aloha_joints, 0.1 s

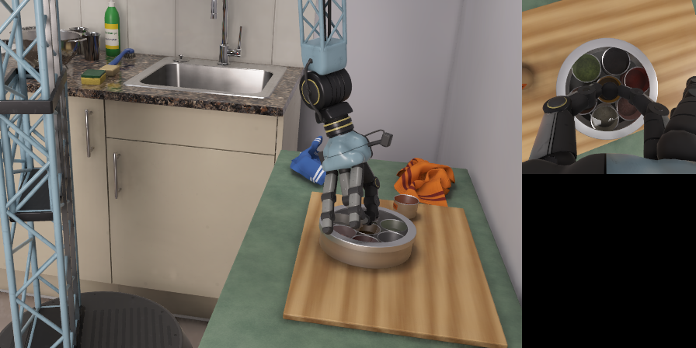R joints 42 75 7 100 24 -25 66, 621 -427 90, 32 -34 -89, -67 -74 4, 22, tips 0 -23 175, 30 125 156, 0 23 175, -30 125 156. Torso joints 861. Camera 148 -1553 642, 19 91 -37, 98 -19 5
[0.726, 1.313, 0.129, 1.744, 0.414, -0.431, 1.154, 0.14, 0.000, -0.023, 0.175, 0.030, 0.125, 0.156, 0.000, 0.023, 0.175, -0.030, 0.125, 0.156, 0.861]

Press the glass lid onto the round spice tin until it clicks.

[0.726, 1.307, 0.128, 1.747, 0.415, -0.427, 1.153, 0.05, 0.000, -0.001, 0.166, 0.030, 0.126, 0.156, 0.000, -0.009, 0.162, -0.030, 0.125, 0.156, 0.861]
